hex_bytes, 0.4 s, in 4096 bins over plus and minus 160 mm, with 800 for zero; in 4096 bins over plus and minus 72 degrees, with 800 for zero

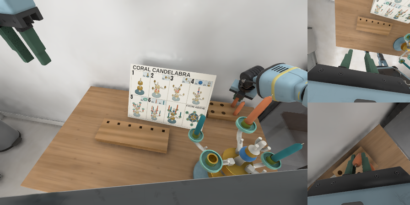R 464 563 521, 23 94 26, 78 -1 -63, 17. L -265 166 279, 0 100 0, 97 0 -24, 37. Base. Camera 667, 0 75 66, 100 0 0

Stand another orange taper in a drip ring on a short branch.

8B098352C8047D680FE36800800800800800800AA1800800800
